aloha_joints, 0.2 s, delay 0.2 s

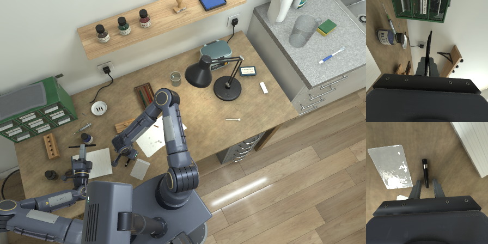R joints 18 72 43 114 -91 60 -32, 373 -59 0, 0 0 -100, 85 52 0, 30. L joints 36 64 21 128 132 72 53, 495 105 153, 87 -50 -1, 1 0 100, 9. Torso joints 525. Base. Camera -122 -101 1416, 32 -20 -92, -57 -82 -2
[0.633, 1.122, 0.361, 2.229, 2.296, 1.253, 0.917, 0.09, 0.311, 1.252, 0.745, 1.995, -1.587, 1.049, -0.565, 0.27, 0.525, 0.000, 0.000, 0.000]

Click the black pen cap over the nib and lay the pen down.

[0.633, 1.121, 0.361, 2.229, 2.297, 1.253, 0.917, 0.00, 0.310, 1.253, 0.744, 1.994, -1.586, 1.049, -0.566, 0.00, 0.524, 0.000, 0.000, 0.000]
